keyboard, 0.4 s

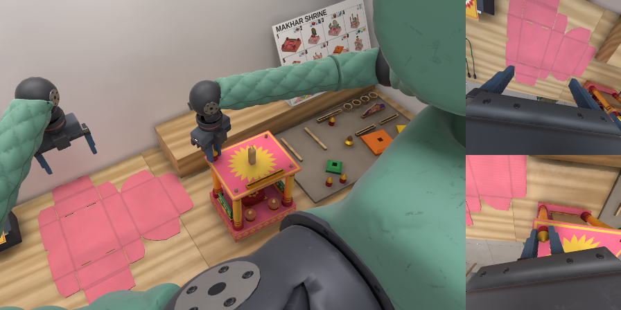R -86 800 729, 0 100 0, 65 -1 76, 21. L -455 725 660, 0 100 0, 83 0 56, 110. Base. Camera 1043, -3 74 67, 100 4 0

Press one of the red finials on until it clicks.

R> r4 x21 L> f1 w1
